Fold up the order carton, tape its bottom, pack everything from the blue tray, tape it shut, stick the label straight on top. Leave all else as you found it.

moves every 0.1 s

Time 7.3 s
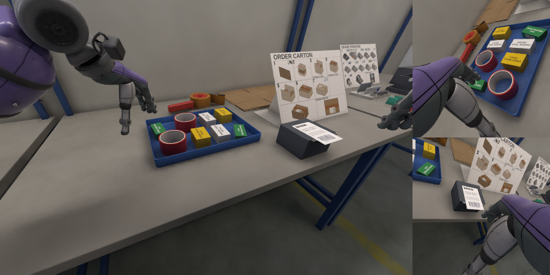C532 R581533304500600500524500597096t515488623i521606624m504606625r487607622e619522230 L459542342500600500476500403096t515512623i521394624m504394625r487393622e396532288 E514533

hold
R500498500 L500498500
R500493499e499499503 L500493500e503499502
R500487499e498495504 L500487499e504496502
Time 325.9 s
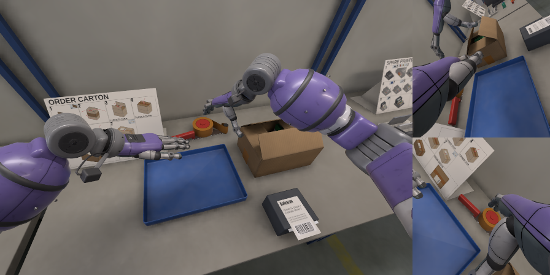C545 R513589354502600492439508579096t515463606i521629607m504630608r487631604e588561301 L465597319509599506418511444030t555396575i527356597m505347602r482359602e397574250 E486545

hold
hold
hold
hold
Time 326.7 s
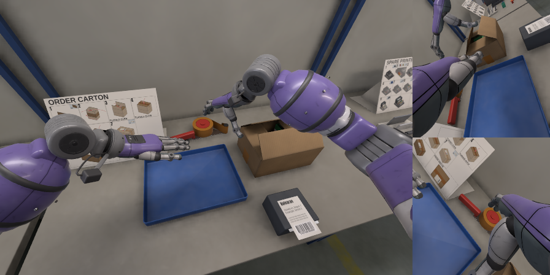C545 R513590353502600491439508579096t515463606i521629607m504630608r487631604e588561300 L465598318509599505418510444030t555396575i527356597m505347602r482359602e396574249 E486545

R500525499498500499500e498530504 L500524499498500499500e497524503
R500528499e499535505 L500527499e496528504
R500527500e500535505 L500527500e496529504
R500520501e500530505 L500521501e496526506
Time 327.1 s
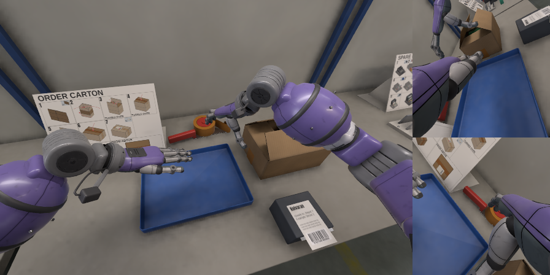C545 R515593345503599489439510579096t515463606i521629607m504630608r487631604e589565294 L467600310510599503418510444030t555396575i527356597m505347602r482359602e397576242 E486545

R500517500e500527505 L500517500e496524506
R500516500e500526505 L500516500501500501500e496523505
R500517500501500500500e500527504 L500518500e497524505
R500514501e499526504 L500516501501500500500e497522505
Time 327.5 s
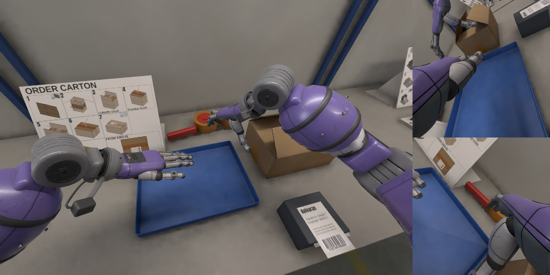C545 R516590340502600491439509579096t515463606i521629607m504630608r487631604e590567290 L469597305509600504418510444030t555396575i527356597m505347602r482359602e397576239 E486545

R500510501501500501500e498523505 L500511501501500500500e496519506
Re498517506 L500504501501500500500e497513507
R499499500501500500500
hold
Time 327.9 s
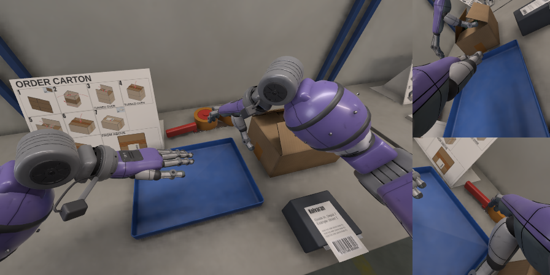C545 R517585338502600492439507579096t515463606i521629607m504630608r487631604e590568290 L469593303509599506418511444030t555396575i527356597m505347602r482359602e396576240 E486546

R500501500
hold
L500501500
Lt506503501i500503503m500501500
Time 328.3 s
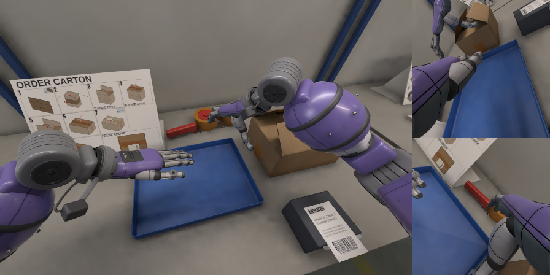C545 R517585338502600492439508579096t515463606i521629607m504630608r487631604e590568290 L469593303509599506418511444030t555396575i527357597m505347602r482358602e396576240 E486545

Lt521524515i498512513m500508508r500498497
Lt519553533i496521519m500522516r502510508
Lt492580545i495529521m499534519r504520515
Lt447589534m499535514r504526515
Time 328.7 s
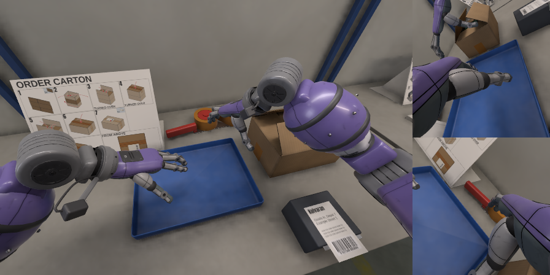C545 R517586338502600492439508579096t515463606i521629607m504630608r487631604e590568290 L469593303509599506418511444068t567462616i522383619m504377622r486376617e396576240 E486545

Lt443564516i498516508m500521507r503518508
Lt465535500m500511502
Lr500505500
R500500501t500501501i500499501m500499501r500499501 L499500500t493500500i500502501m500504500r500505500
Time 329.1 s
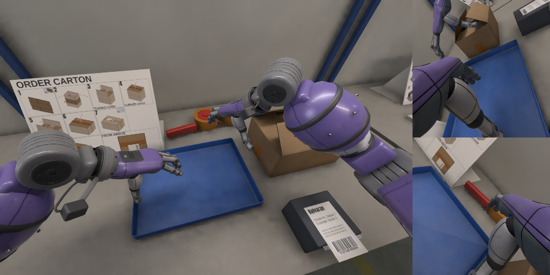C545 R517586338502600492439508579096t515463606i521629607m504630608r487631604e590568290 L469593303509599505418511444096t521511623i521394624m504393625r487391621e396576240 E486545

R495493516500502500500t500505505i500495504m500495504r500495505 L482493503499495499500t494491501i500507501m500508500r500510500
R489483537501505500500m500496504 L458482506496487497500t496485501i500512501m500512500r500513500
R484482550502507500500t500504504i500496504m500496504r500495504 L445474507494482496500i500511500m500512500r500512500
R483488555503507500500t500503503i500497503m500497503r500497502 L445470506493480495500t500497500i500507499m500510500r500505500
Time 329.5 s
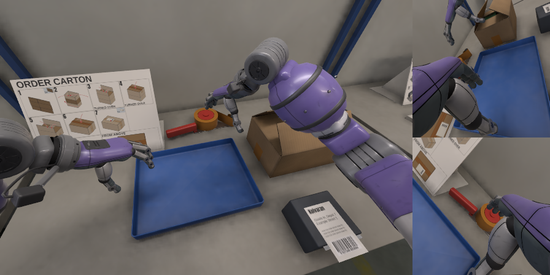C545 R512580354501600493445506583096t515468611i521624612m504625613r487625609e581565298 L452585305513599501431510428075t515497625i521408626m504406625r488406621e390569234 E486545

R484497557503508500500t500501501i500501499m500500501 L448467508492478495500t500498500i500501499m500505500r500505500
R484506557504508500500t500509505i500495503m500496502r500499501 L451464511491476495500t500497500m500499500r500504500
R484515555504508500500t500501501i500499501m500499501 L455462515491475495500t500488500i500505501m500501500
R484522554503507500500t500505503i500496502m500497501 L460462517491474494500t499500500i500502500m500501500
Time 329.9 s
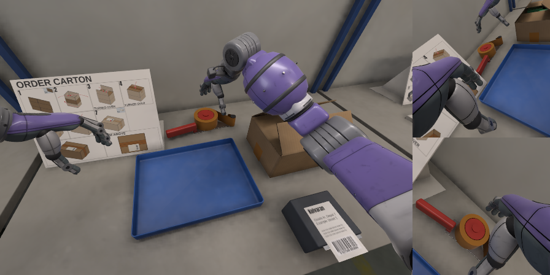C545 R505583379500600496455504589096t515473614i521622614m504623615r487624610e565561307 L431569310522597495462503408066t515490625i521411626m504409625r488410621e383559231 E486545

R485530552503507500500t500495497i500502499m500501499 L464460519491473494500t500503500m500502500
R486535547504507501500t500497498 L469462520491474494500i500499500
R491529532503505500500 L475460521491473494500
R497514513 L482462522491474495500
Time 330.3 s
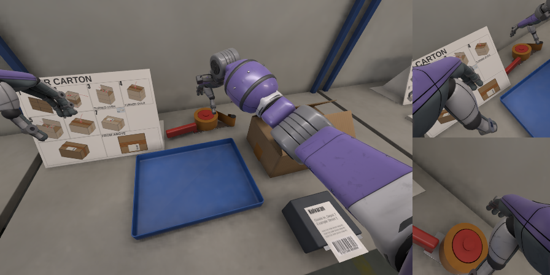C545 R500594395500600498462502592096t515471613i521623613m504623614r487624611e549557310 L419552319534594492501492400070t515495625i521410626m504410625r488410621e383550240 E486545

L491462524491474495500
R501501500 L499461526491474495500
L510461529491474495500e516466539
L519463531492474495500e517457535
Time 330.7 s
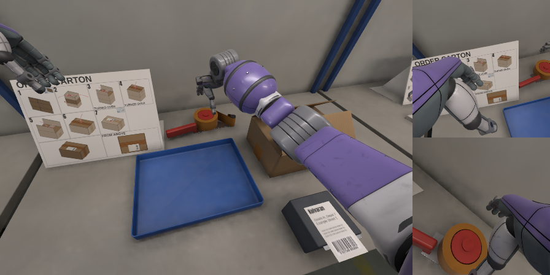C545 R500595395500600499462501593096t515471613i521623613m504623614r487624611e549557310 L421535331544590494537476410070t515495625i521410626m504410625r488410621e389538257 E486545

L517474522495482497500e513465523
L508488509498492499500e506484509
Le501497501
L499501500
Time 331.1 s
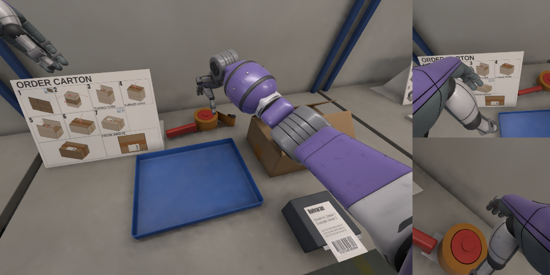C545 R500595395500600500462500593096t515471613i521623613m504623614r487624611e549558310 L424530335546589497547472416070t515495625i521410626m504410625r488410621e392529263 E486545

hold
hold
L501500500
R500499501 L501500501
hold
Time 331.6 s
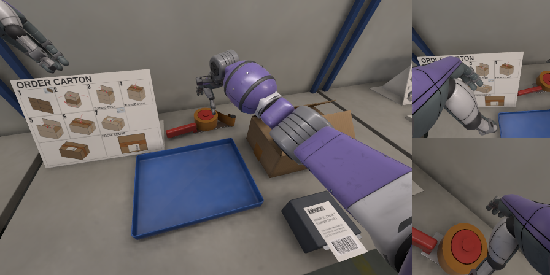C545 R500595395500600500462501593096t515471613i521623613m504623614r487624611e549557310 L424530335546589497547472416070t515495625i521410626m504410625r488410621e392529263 E486545

hold
hold
R500514501500499500500
R500527502500498500500
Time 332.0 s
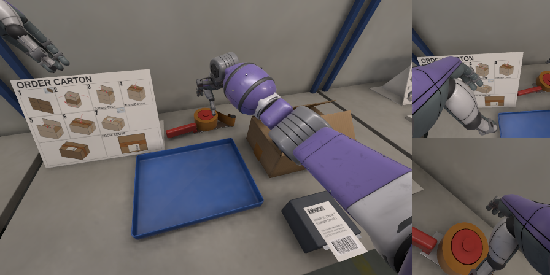C545 R500599396500600499461501592096t515471613i521623613m504623614r487624611e548558310 L425530335546589497547472416070t515495625i521410626m504410625r488410621e392529263 E486545

R501531501500498500500
R500527501
R500524500
R500521500
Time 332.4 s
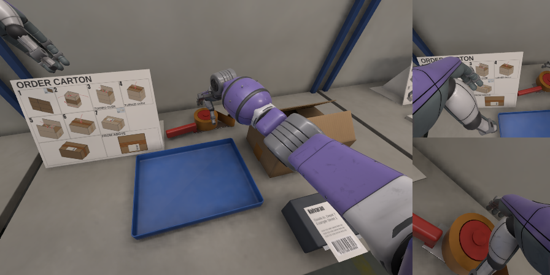C545 R501610396500600500460500592096t515471613i521623613m504623614r487624611e546561309 L425530335546589497547472416070t515495625i521410626m504410625r488410621e392529263 E486545

R500520500
R500519500
R500512500
hold
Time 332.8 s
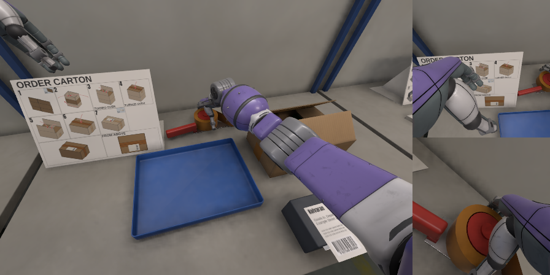C545 R500616396500600500460500592096t515471613i521623613m504623614r487624611e544563308 L425530335546589497547472416070t515495625i521410626m504410625r488410621e392529263 E486545

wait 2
R500500500
Rt500504503i500495504m500496504r500494504
hold
Ri500495504m500495504r500495504
Rt500497498i500494504m500495504r500496503
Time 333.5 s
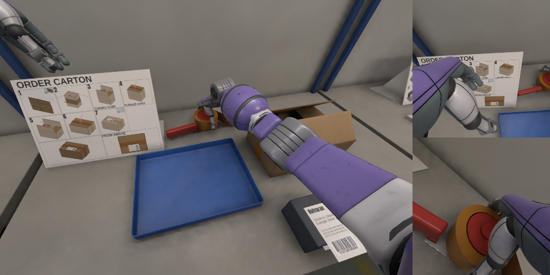C545 R500616396500600500460500592096t515474615i521618617m504619618r487618615e544563308 L425530335546589497547472416070t515495625i521410626m504410625r488410621e392529263 E486545

Rt500496497i500494503m500495503r500495503
Ri500494504m500494504r500494503
Ri500499500m500494503r500495503
Ri500501500m500495503r500496503
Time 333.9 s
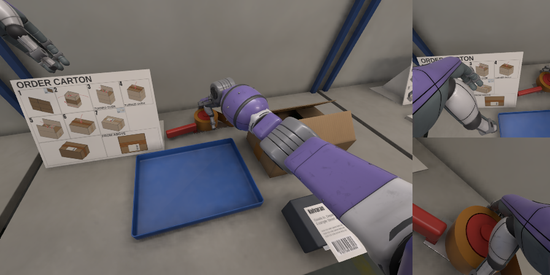C545 R500616396500600500460500592096t515470612i521614620m504612622r488612618e544563308 L425530335546589497547472416070t515495625i521410626m504410625r488410621e392529263 E486545

Ri500501499m500495503r500496503
Rm500495502r500495502
Rm500494501r500494501
Rm500495500r500495500
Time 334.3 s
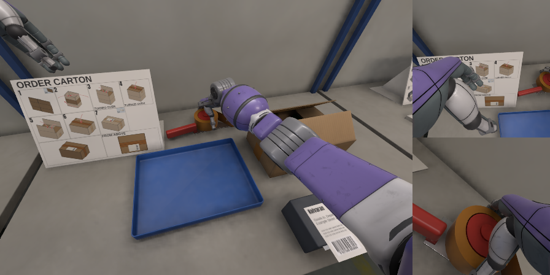C545 R501616396500600500460500592096t515470612i521614619m504606625r488606621e544563308 L425530335546589497547472416070t515495625i521410626m504410625r488410621e392529263 E486545

Rm500499500r500494500
Rt500514507i500491503m500495501r500501500
Rt501530512i499481505m500489501
Rt503542511i499474506m500483501
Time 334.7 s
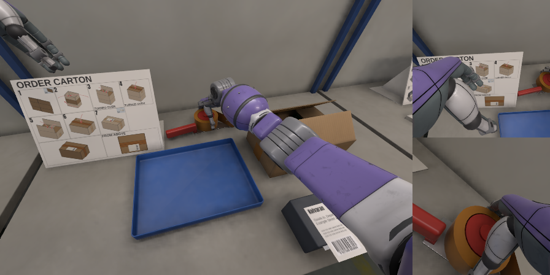C545 R501616396500600500460500592096t515483619i521606622m504603625r488604621e544563308 L425530335546589497547472416070t515495625i521410626m504410625r488410621e392529263 E486545

Rt503534507m500482500
Rt501537505i500474506m500476499r500496500
R500496500i500473506r500494500
R500486500t499535504i500471506m501476499
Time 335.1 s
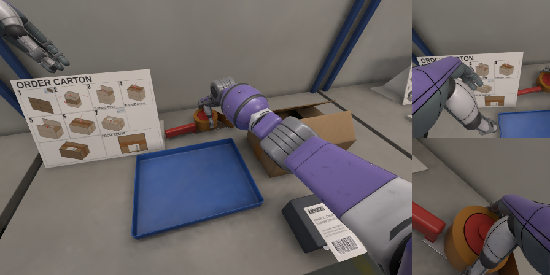C545 R501615396500600499460501592096t517487621i522608622m503603626r488600621e544562308 L425530335546589497547472416070t515495625i521410626m504410625r488410621e392529263 E486545

R500476500t498534504
R500470500
R500475500 L500500499
R500487501t498533503i498468505
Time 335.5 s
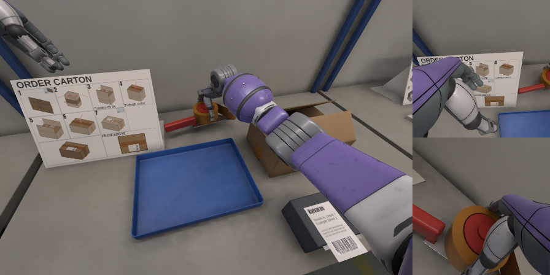C545 R501605396500600500460500592096t517486621i523609622m503603625r488599621e547561309 L425530335546589497547472416070t515495625i521410626m504410625r488410621e392529263 E486545

hold
Rt497532503i498469506m502475499
hold
R500498499t496531502i498468506m502472499r500501500
R501495500501499501500
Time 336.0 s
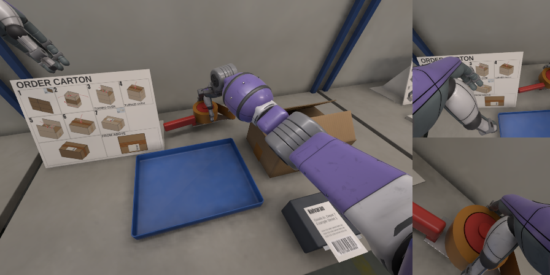C545 R501605396500600500460500592096t516488622i522612620m503605625r488600621e547560309 L424530335546589497547472416070t515495625i521410626m504410625r488410621e392529263 E486545

R506479501505497501500t496531502i497465507m503471499r500493501e518500500
R510460502510494502500e529499500
R507450498512493503500e529499498
R498449493512493504500e523499497
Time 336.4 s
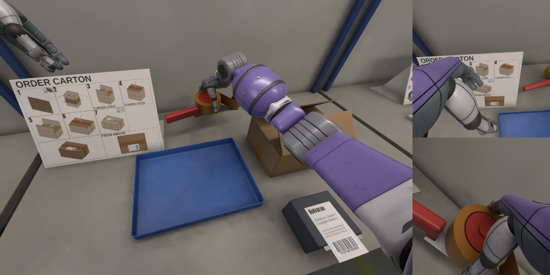C545 R503590397497599513454488588096t516487622i522613620m504606625r487599622e556560308 L425529335546589497547472416070t515495625i521410626m504410625r488410621e392529263 E486545

R489453487512494503500e517500497
R484453484512494504500i498463507m502469499r501494501e513500498
R481454480511495504500e509500498
R480455478511496505500e506500499
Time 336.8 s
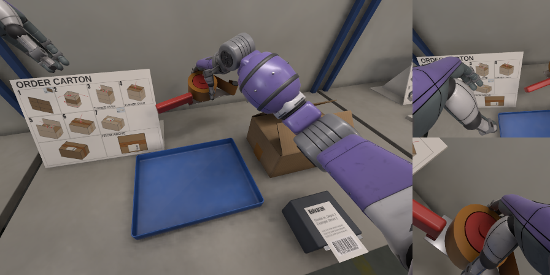C545 R497570391491595530448470580096t517487622i522613620m504606625r488599622e562560307 L425530335546589497547472416070t515495625i521410626m504410625r488410621e392529263 E486545

R478459476510496505500e503500499
R477461474510496505500
R475463472510496505500
R473465470509496505500i498463507
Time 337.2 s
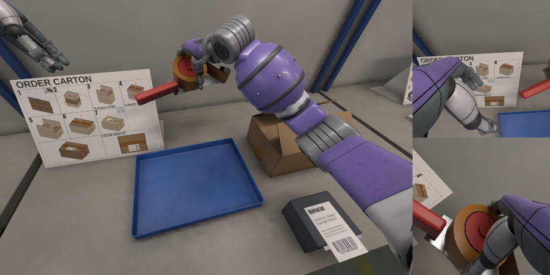C545 R487553380482588544446454570096t517487622i522613620m504606625r488599622e562561307 L425530335546589497547472416070t515495625i521410626m504410625r488410621e392529263 E486545

R472467470508497505500
R471468469508497506500
R469471469507497506500
R467474470507498505500
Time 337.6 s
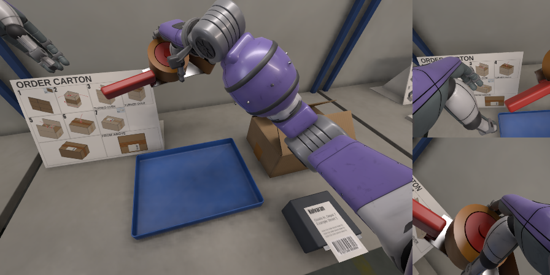C545 R474540368473581553447442562096t516487622i522612620m504606625r488599622e556561308 L425530335546589497547472416070t515495625i521410626m504410625r488410621e392529263 E486545

R464475469507498505500
R467478472505498504500
R480486482503498503500t497532502i497462507
R494494493
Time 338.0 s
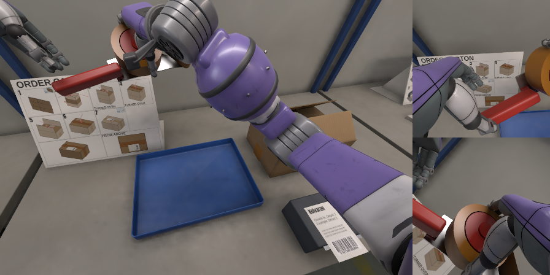C545 R460531357467574558449434555096t517487622i522613620m504606625r488599622e546561309 L425530335546589497547472416070t515495625i521410626m504410625r488410621e393529263 E486545

hold
hold
E501498
E513481
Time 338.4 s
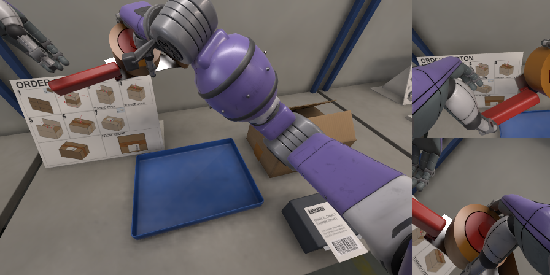C545 R460531357467574558449434555096t517487622i521613620m504606625r488599622e546561309 L425530335546589497547472416070t515495625i521410626m504410625r488410621e392529263 E486545

E535452
E558420
R500499500 E572401
Ri498461507m502470499 E571402
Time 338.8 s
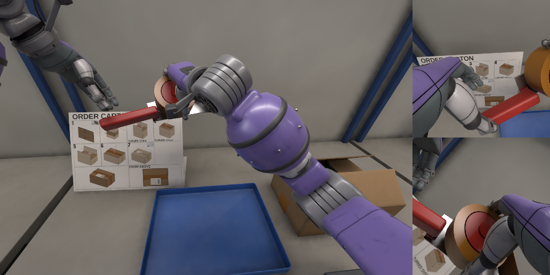C529 R485537359479574564461434564096t517487622i521613620m504606625r488599622e560566296 L446535345545589488530472409070t515495625i521410626m504410625r488410621e401535280 E497530

E555424
hold
hold
hold
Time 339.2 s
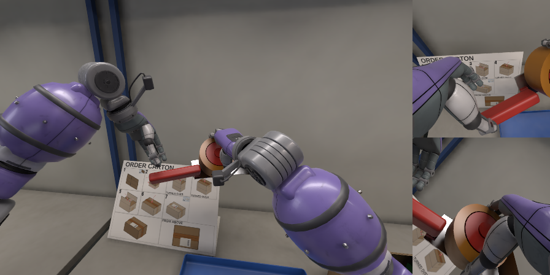C514 R510542358491574566473434570096t517487622i522613620m504606625r488599622e571572282 L468541352542589480513472405070t515495625i521410626m504410625r488410621e412541296 E508515

hold
hold
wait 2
L518504497500501501500e502495501
Re503498500 L534509493e509495505
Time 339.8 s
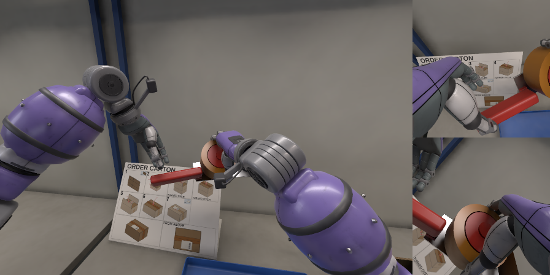C514 R510543358491574566473434570096t517487622i522613620m504606625r488599622e572572282 L472542351541589479512472405070t515495625i521410626m504410625r488410621e413540297 E508515

L537514492501501502500e513501507
L529517493
L519520494
L512521494
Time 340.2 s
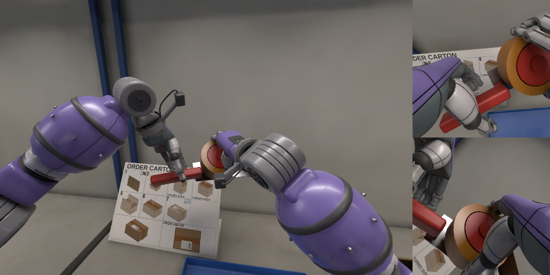C514 R510543358491574566474434570096t517487622i522613620m504606625r488599622e572572282 L484549348539590480512473404070t515495625i521410626m504410625r488410621e417542299 E508515

L510523494
L510524494
L510523495
L509522495
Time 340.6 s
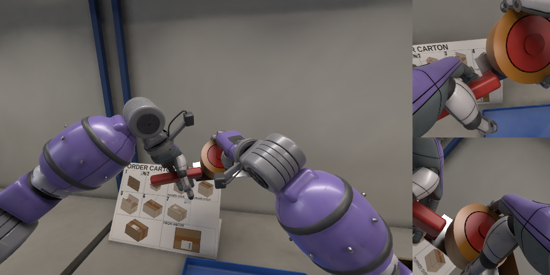C514 R510543358491574566474434570096t517487622i522613620m504606625r488599622e572572282 L489559346539590480511473404070t515495625i521410626m504410625r488410621e416548298 E508515

L505514496
hold
L500500500
hold
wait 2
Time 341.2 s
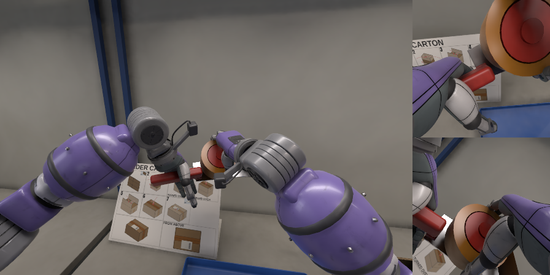C514 R510543358491574566474434570096t517487622i522613620m504606625r488599622e572572282 L490563345539590480511473404070t515495625i521410626m504410625r488410621e416550298 E508515

L500499499
L499499499
L499499500
hold
hold
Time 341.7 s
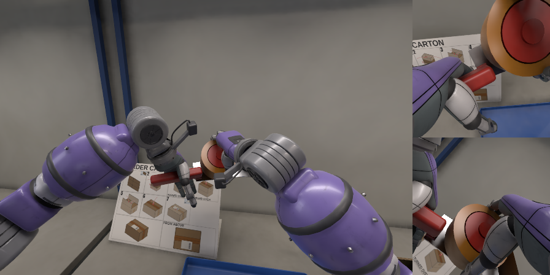C514 R510543358491574566474434570096t517487622i522613620m504606625r488599622e572572282 L490563345539590480511473404070t515495625i521410626m504410625r488410621e416550298 E508515

hold
Lt500498500i500515500m500514500r500516500
Li502514501m499511502r498513502
Li502520498m500519496r498519497
Li501519497m501518495r500518496
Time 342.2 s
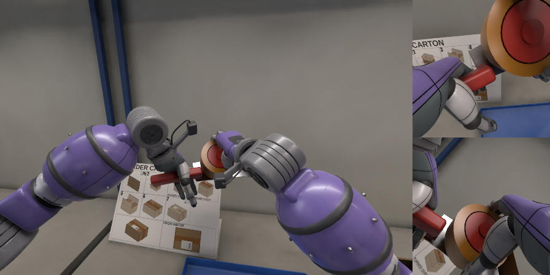C514 R510543358491574566474434570096t517487622i522613620m504606625r488599622e572572282 L490563345539590480511473404054t515494625i522426626m503424626r486426622e416550298 E508515

Li500519496m501518494r501518495
Li499518494m501517492r502517493
Li498517492m500516491r502516492
Li498516491m500515490r502515491
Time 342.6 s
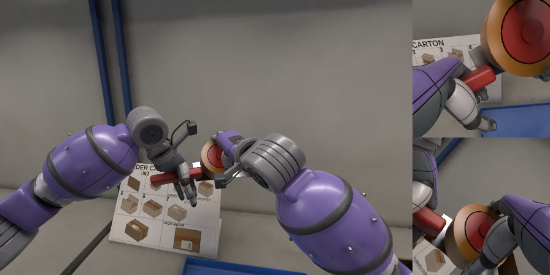C514 R510543358491574566473434570096t517487622i522613620m504606625r488599622e572572282 L490563345539590480511473404028t515493625i521451619m505449615r488450613e416550298 E508515

Li498515490m501513489r502514489
Li498514489m500512488r503513488
Li498510491m500511487r502511488
Lm500510486r501510487
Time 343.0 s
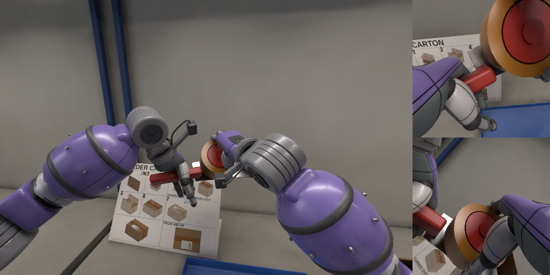C514 R510542358491574566473434570096t517487622i521613620m505606625r488598622e572572282 L490563345539590480511473404011t515493625i519469606m505465600r491467598e416550298 E508515

Lt502482500i500502495m501502493r500502493
Lt503474500i501497500m500504489r501506488
Lt503472499i501498498m500503490r501505488
Lt501467494i500500496m500502490r500504489
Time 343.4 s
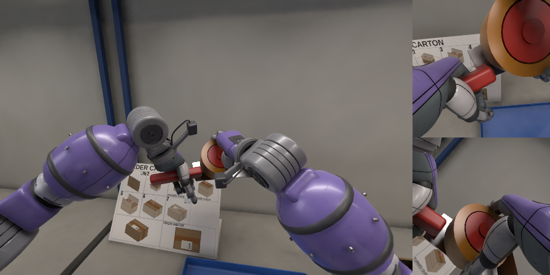C514 R510542358491574566474434570096t518487622i521613620m505606625r488598622e572572282 L490563345539590480511473404000t518473625i519467604m505471586r492475583e416550298 E508515

Lt500472493i499503494m500500493r500500492
Lt500476493i499505492m500500492r500499494
Lt500479494i499507492m500500492r500498495
Lm501500492r500498495
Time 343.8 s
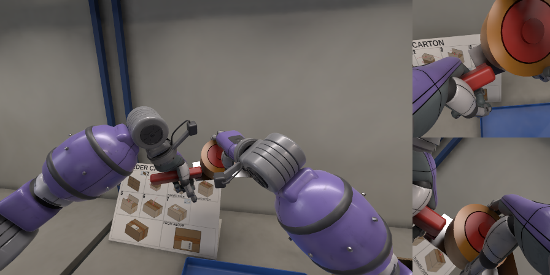C514 R510543358491574566474434571096t518487622i521613620m504606625r488598622e572572282 L490563345539590480512474404000t517466625i520464602m505469581r492474574e416550298 E508515

Lt501481495m501499493r499498495
hold
Rt494533502i499461507r501494501
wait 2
Lm500499493r500497496
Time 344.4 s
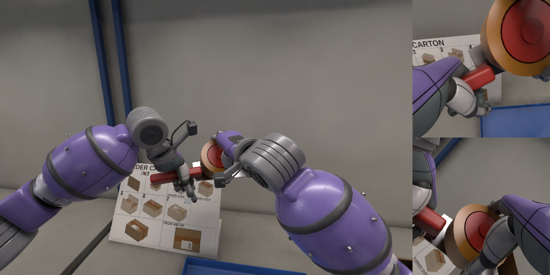C514 R510542358491574566474434571096t518487622i522612620m504606625r488598622e572572282 L490563345540590480512474404000t517466625i520464602m505467577r491472569e416550298 E508515

hold
Lm500499493
Lm500498494r500499500
Lm500497495r500500501
